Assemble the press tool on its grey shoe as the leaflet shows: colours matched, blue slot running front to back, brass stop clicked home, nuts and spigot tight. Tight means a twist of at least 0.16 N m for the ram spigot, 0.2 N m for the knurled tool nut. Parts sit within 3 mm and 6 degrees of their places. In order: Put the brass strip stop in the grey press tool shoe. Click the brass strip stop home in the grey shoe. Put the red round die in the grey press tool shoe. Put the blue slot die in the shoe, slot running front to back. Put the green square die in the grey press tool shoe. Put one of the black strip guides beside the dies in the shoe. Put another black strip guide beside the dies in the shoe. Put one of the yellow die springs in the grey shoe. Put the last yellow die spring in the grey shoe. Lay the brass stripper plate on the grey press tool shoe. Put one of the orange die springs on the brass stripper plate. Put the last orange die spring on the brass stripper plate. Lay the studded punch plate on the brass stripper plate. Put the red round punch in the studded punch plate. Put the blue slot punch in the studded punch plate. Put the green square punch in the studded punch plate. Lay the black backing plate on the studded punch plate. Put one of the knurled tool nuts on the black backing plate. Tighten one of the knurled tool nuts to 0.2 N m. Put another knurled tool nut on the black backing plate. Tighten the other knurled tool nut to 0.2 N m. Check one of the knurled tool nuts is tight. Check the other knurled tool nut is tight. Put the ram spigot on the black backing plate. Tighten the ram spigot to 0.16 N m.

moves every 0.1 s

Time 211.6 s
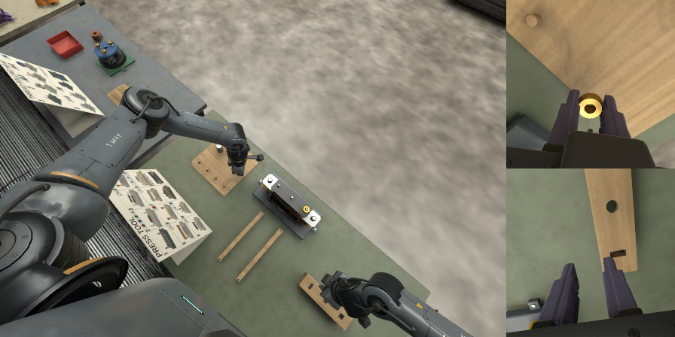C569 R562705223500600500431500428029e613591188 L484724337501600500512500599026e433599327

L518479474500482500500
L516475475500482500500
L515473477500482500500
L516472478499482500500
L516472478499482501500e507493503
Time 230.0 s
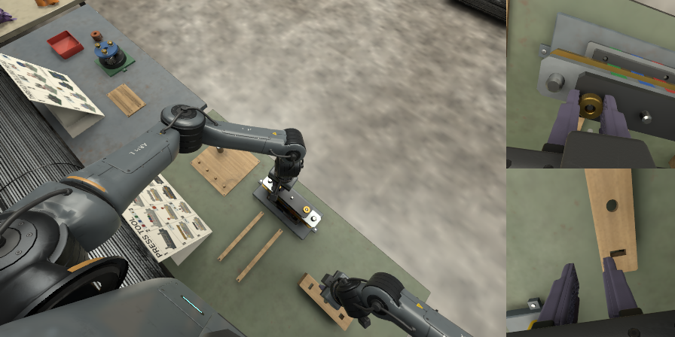C569 R562705223500600500431500428029e613591188 L525698311500600500580500440026e456605320

hold
L500500500500504500500
L500500500500523500500
L500500500500543500500
L500500500500552500500
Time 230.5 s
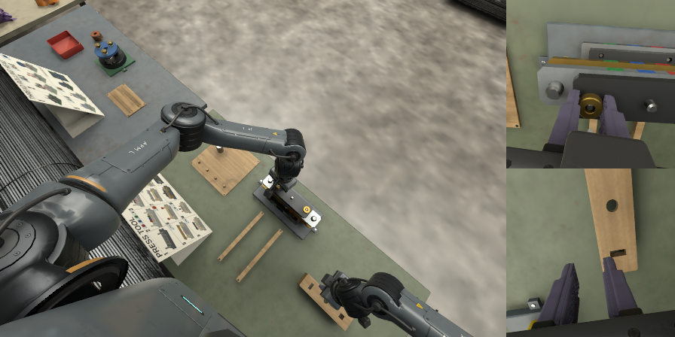C569 R562705223500600500431500428029e613591188 L525698311500600500555500417026e457603321

L500500500500554500500
L500500500500554500500e508484505
L500500500500554500500
L500500500500554500500
L500500500500554500500
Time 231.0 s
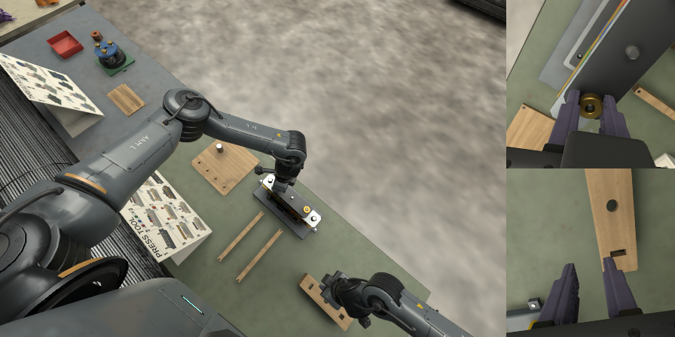C569 R562704223500600500431500428029e613591188 L525698311500600500457500410026e460595323

L500500500500554500500e509484502
L500500500500554500500
L500500500500554500500
L500500500500554500500
L500500500500554500500e512483499
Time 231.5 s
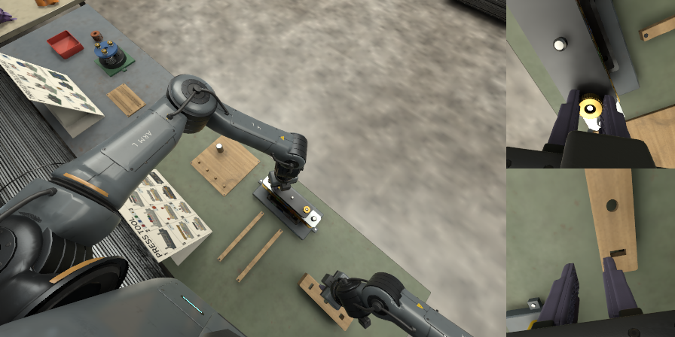C569 R562704223500600500431500428029e613591188 L525698311500600500401500490026e465587324

L500500500500554500500
L500500500500554500500e507488499
L500500500500554500500
L500500500500554500500e503496499
L501500500500554500500e498501500
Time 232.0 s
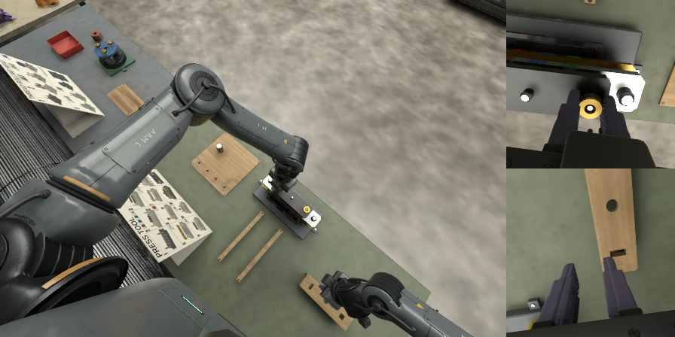C569 R562705223500600500431500428029e613591188 L525698311500600500440500580026e469581323

L501500500500554500500e499501500
L501500500500554500500e500499500
L501500500500554499500e498500501
L501500500500554499500e498501501
L501500500500554500500e500500500
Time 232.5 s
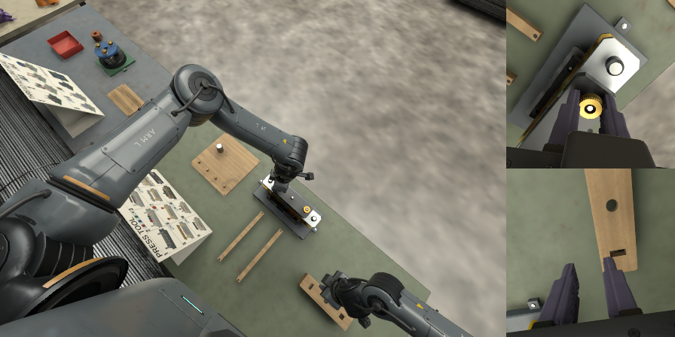C569 R562705223500600500431500428029e613591188 L525698311500600500528500596026e469581323

L501500500500554500500e500500500
L501500500500554500500e499501500
L501500500500554500500
L501500500500554500500
L500500499500551500500
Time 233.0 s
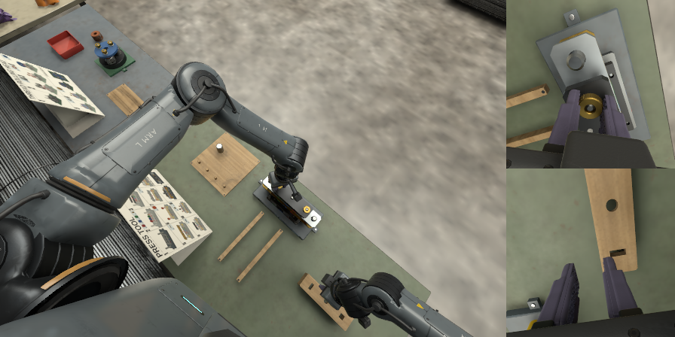C569 R562705223500600500431500428029e613591188 L525699311500600500599500516026e471579322

L500500499500531500500
L500499500500511500500
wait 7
L500499500500500500510
L500499500500500500507
hold
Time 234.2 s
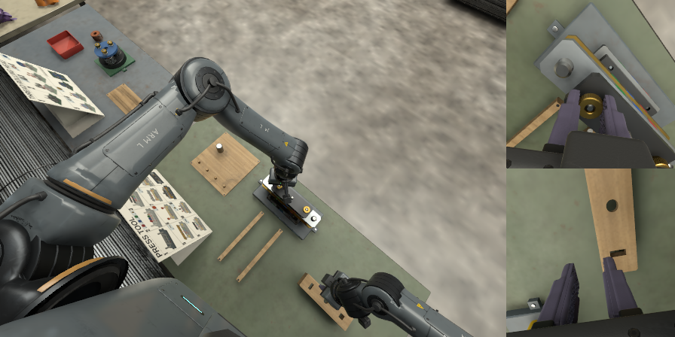C569 R562705223500600500431500428029e613591188 L525699311500600500599500488026e473576322

hold
hold
hold
L500500500500487500500
L500500500500466500500
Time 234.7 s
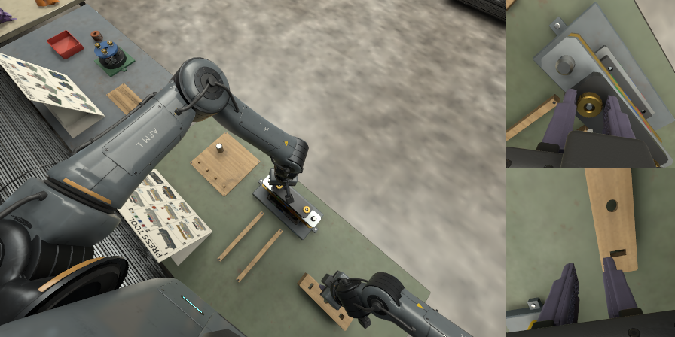C569 R562705223500600500431500428029e613591188 L525698311500600500600500495033e472576322

L499500500500451500500
L499500500500447500500
L500500500500446500500
L500500500500446500500
L500501500500446500500
